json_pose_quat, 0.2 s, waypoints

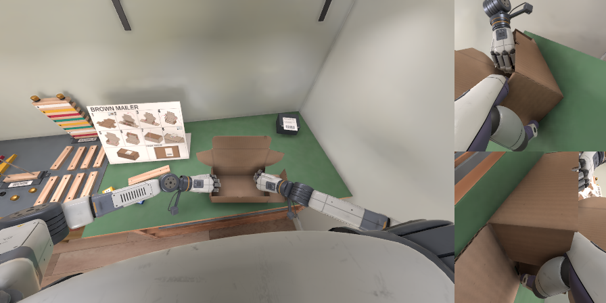R 415 -225 19, 70 -13 -70, 18 98 0, 2, tips 12 33 124, 20 50 125, 3 50 123, -12 50 120, -27 50 108. L 403 17 14, 25 -33 -91, 20 94 -28, 8, tips 12 -35 120, 22 -58 122, 4 -59 122, -12 -63 122, -27 -64 109. Base. Head -9 54. Camera 117 -11 704, 58 -9 -81, -15 -99 0
{"right": {"position": [0.415, -0.225, 0.019], "rotation": [0.386, 0.081, 0.918, -0.034], "gripper": 0.002, "thumb": [0.012, 0.033, 0.124], "index": [0.020, 0.050, 0.125], "middle": [0.003, 0.050, 0.123], "ring": [-0.012, 0.050, 0.120], "little": [-0.027, 0.050, 0.108]}, "left": {"position": [0.403, 0.017, 0.014], "rotation": [0.144, 0.082, 0.974, -0.157], "gripper": 0.008, "thumb": [0.012, -0.035, 0.120], "index": [0.022, -0.058, 0.122], "middle": [0.004, -0.059, 0.122], "ring": [-0.012, -0.063, 0.122], "little": [-0.027, -0.064, 0.109]}, "base": [0.000, 0.000, 0.000], "head": [-0.150, 0.950]}

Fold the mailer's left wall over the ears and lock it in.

{"right": {"position": [0.416, -0.227, 0.015], "rotation": [0.396, 0.082, 0.914, -0.033], "gripper": 0.033, "thumb": [0.015, 0.017, 0.124], "index": [0.020, 0.074, 0.125], "middle": [0.003, 0.066, 0.124], "ring": [-0.012, 0.066, 0.121], "little": [-0.028, 0.069, 0.109]}, "left": {"position": [0.400, 0.018, 0.008], "rotation": [0.146, 0.090, 0.971, -0.168], "gripper": 0.027, "thumb": [0.016, -0.024, 0.124], "index": [0.022, -0.070, 0.125], "middle": [0.004, -0.067, 0.124], "ring": [-0.012, -0.070, 0.122], "little": [-0.028, -0.074, 0.109]}, "base": [0.000, 0.000, 0.001], "head": [-0.149, 0.948]}
